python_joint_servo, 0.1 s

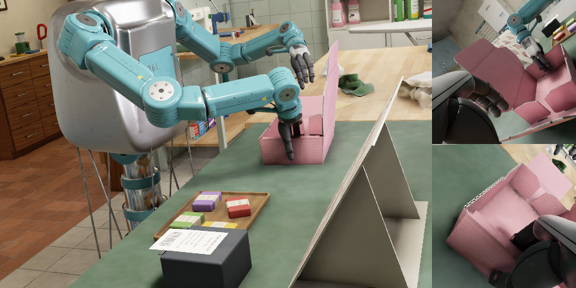R joints 60 18 -53 63 79 -78 -64, 528 -92 28, 1 -7 -100, -7 100 -7, 4, tips 16 39 123, 21 58 124, 4 59 123. L joints 20 49 -4 100 97 -65 -51, 481 276 139, 23 -36 -91, -46 78 -42, 61, tips 15 -9 124, 21 -85 125, 4 -86 126. Torso joints 350. Base. Camera 933 -1423 501, -40 87 -29, 92 38 -13
right.servo_j([1.041, 0.316, -0.920, 1.106, 1.371, -1.360, -1.117])
right.gripper.move(0.004)
right.move_thumb(0.016, 0.039, 0.123)
right.move_index(0.021, 0.058, 0.124)
right.move_middle(0.004, 0.059, 0.123)
left.servo_j([0.353, 0.849, -0.077, 1.752, 1.696, -1.138, -0.897])
left.gripper.move(0.061)
left.move_thumb(0.015, -0.009, 0.124)
left.move_index(0.021, -0.085, 0.125)
left.move_middle(0.004, -0.086, 0.126)
torso.move(0.350)
base.move(0.000, 0.000, 0.000)

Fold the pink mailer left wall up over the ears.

right.servo_j([1.039, 0.314, -0.922, 1.097, 1.369, -1.358, -1.121])
right.gripper.move(0.000)
right.move_thumb(0.018, 0.059, 0.115)
right.move_index(0.020, 0.045, 0.119)
right.move_middle(0.005, 0.054, 0.121)
left.servo_j([0.232, 0.848, 0.017, 1.753, 1.726, -1.076, -0.933])
left.gripper.move(0.056)
left.move_thumb(0.015, -0.013, 0.124)
left.move_index(0.021, -0.082, 0.125)
left.move_middle(0.004, -0.083, 0.125)
